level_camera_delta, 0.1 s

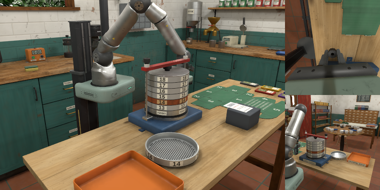R 220 456 1271, -1 100 0, 76 1 -65, 26. Base. Camera 512, 0 34 94, 100 0 0

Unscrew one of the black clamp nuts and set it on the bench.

R500529500500500500474 B500500500
